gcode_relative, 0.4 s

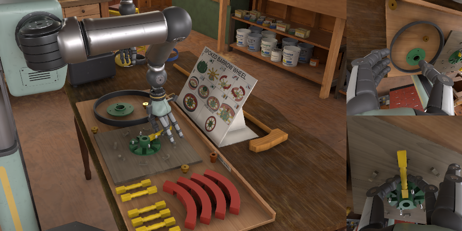R 455 -17 818, 3 -1 -100, 40 -92 2, 12, tips 0 -16 145, 23 95 136, 0 13 147, -23 89 139. L 476 409 958, -7 -23 -97, 6 -97 23, 64, tips 0 42 145, 23 -39 147, 0 -39 147, -23 -39 147. Base. Camera 20 -1168 1587, 34 80 -49, 92 -40 0

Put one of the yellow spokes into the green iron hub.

T1 G91 G1 X-0.3 Y0.5 Z-5.6 A0.0 B0.0 C0.2 S0.0
T2 G91 G1 X0.0 Y0.0 Z0.0 A0.0 B0.0 C0.0 S64.4
